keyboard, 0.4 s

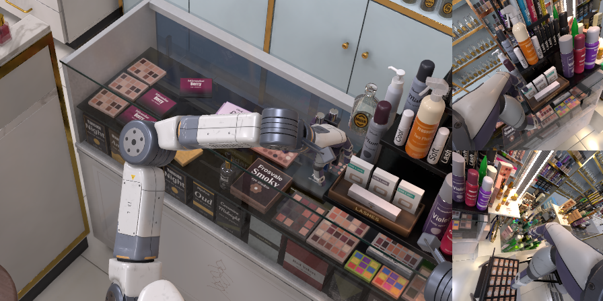R 460 1100 559, 0 100 0, 94 0 33, 96, tips 15 -12 123, 21 106 124, 4 106 125, -13 107 122, -28 104 102. L 270 1160 939, 26 96 -8, -72 13 -69, 42, tips 15 -8 125, 15 -86 126, 6 -44 74, -10 -40 66, -21 -39 59. Base. Camera 1350, 3 76 65, 100 -4 0

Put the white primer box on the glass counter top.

L> d44 f45 w4 k4 q13 l8 z5
